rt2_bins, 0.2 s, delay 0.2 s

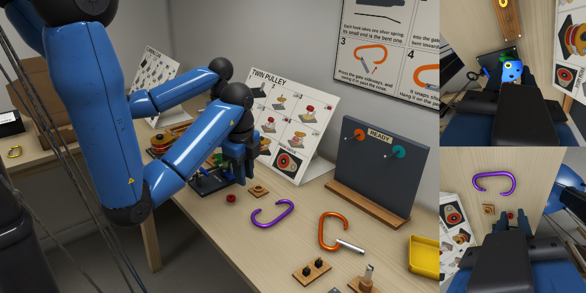R 409 -194 148, 11 1 -99, -98 -17 -11, 23. L 520 29 134, 0 1 -100, 85 -53 0, 41. Base. Camera -83 -731 652, 53 69 -49, 78 -63 -4

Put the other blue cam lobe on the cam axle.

0 128 128 128 128 128 128 192 125 119 129 129 128 148 167 128 128 128
